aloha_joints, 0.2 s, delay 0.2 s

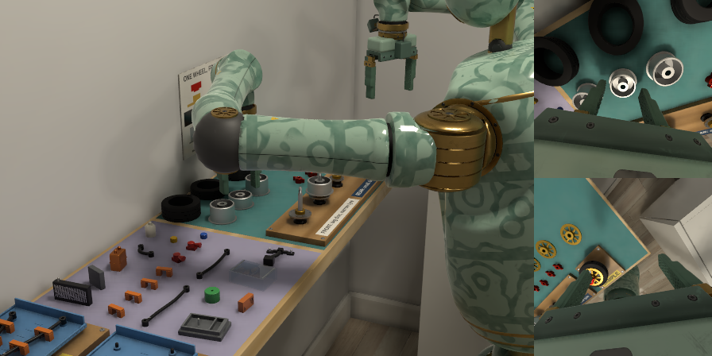R joints 138 61 -108 109 -111 118 -155, 482 -313 131, 0 0 -100, -32 -95 0, 110. L joints 107 37 -86 98 132 -117 75, 544 170 43, 0 0 -100, -42 -91 0, 55. Torso joints 195. Camera -271 1196 558, 55 -75 -36, -81 -59 -1
[1.871, 0.650, -1.493, 1.715, 2.301, -2.048, 1.317, 0.50, 2.413, 1.067, -1.878, 1.905, -1.945, 2.062, -2.702, 1.00, 0.195]

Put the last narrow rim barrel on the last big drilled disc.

[1.818, 0.653, -1.492, 1.721, 2.233, -2.010, 1.297, 0.50, 2.413, 1.067, -1.878, 1.905, -1.945, 2.063, -2.702, 1.00, 0.195]
